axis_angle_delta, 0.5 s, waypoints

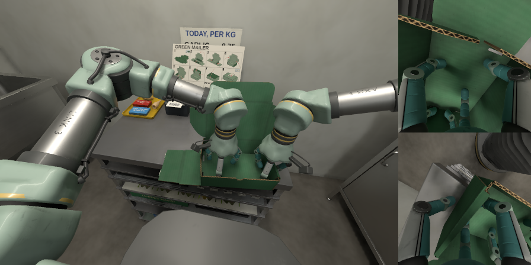R 437 -147 874, 0 0 -100, -13 99 0, 33, tips 0 -29 146, 20 12 144, -18 12 145. L 434 6 867, 0 -1 -100, 52 85 -1, 81, tips 0 49 147, 41 -23 147, -43 -24 146. Base. Head 11 41. Camera 105 16 1303, 73 15 -66, 20 -98 0

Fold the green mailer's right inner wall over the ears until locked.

right position: 0.6 0.5 0.4; rotation: 0.16 0.86 0.48 0.1; gripper: 5.2; thumb: 0.0 -0.2 0.0; index: 1.2 0.7 0.2; middle: -0.9 0.4 0.2
left position: 0.1 0.1 -1.0; rotation: 0.62 -0.76 0.19 0.3; gripper: 6.7; thumb: 0.0 -0.6 -0.1; index: -0.9 0.5 -0.1; middle: 1.0 0.5 -0.1
base: 0.0 0.0 0.0
